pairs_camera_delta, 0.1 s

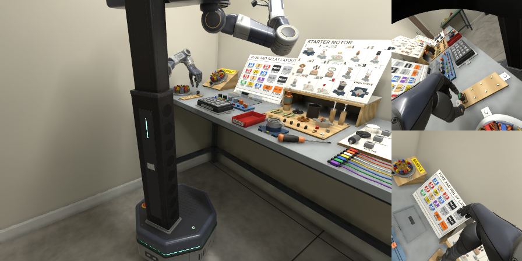R 412 -497 1189, 1 92 40, 50 -35 79, 96, tips 15 -12 123, 21 106 124, 4 106 125, -13 107 122, -28 104 102. L -6 -318 1540, 5 93 35, -62 -25 74, 15, tips 15 -25 124, 15 -69 125, 7 -43 74, -10 -40 66, -21 -39 59. Base. Camera 1267, -1 -91 -40

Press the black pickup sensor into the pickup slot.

R: position x=+1 y=+1 z=+0 rotation rx=-0.1 ry=+0.0 rz=+0.0 | L: position x=+21 y=+11 z=-8 rotation rx=+0.0 ry=+2.2 rz=+1.1 grip=-1 thumb thumb_x=+0 thumb_y=+0 thumb_z=+0 index index_x=+0 index_y=+0 index_z=+0 middle middle_x=+0 middle_y=+0 middle_z=+0 ring ring_x=+0 ring_y=+0 ring_z=+0 little little_x=+0 little_y=+0 little_z=+0 | base forward=+0 left=+0 turn_left=+0.0
